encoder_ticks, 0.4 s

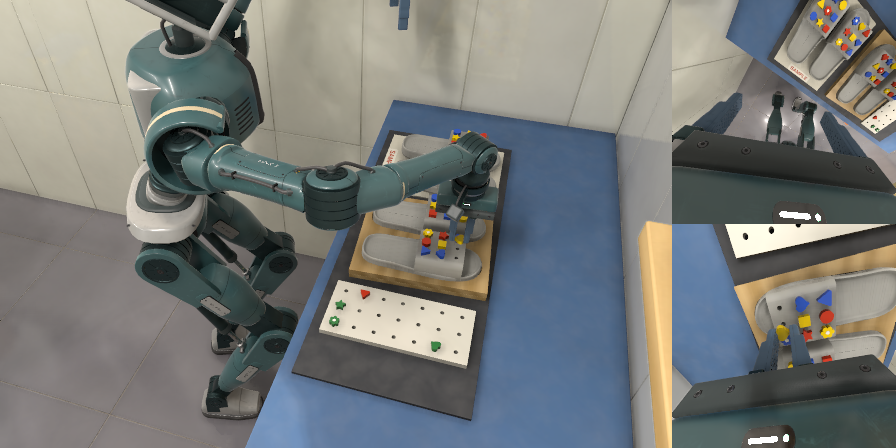R joints 103 43 -110 76 -78 82 -41, 553 -290 120, 0 0 -100, -95 32 0, 17. L joints 141 23 -125 72 -44 97 -143, 485 168 383, 0 0 -100, 0 -100 0, 110. Torso joints 342. Base. Camera 242 -1096 971, 5 71 -70, 100 -9 -1
3220,2532,799,2909,1161,2982,1586,17,3657,2309,630,2865,1550,3155,422,110,342,0,0,2048

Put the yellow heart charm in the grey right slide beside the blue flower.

3196,2532,795,2910,1149,2957,1587,12,3657,2310,630,2865,1550,3155,423,110,343,0,0,2048
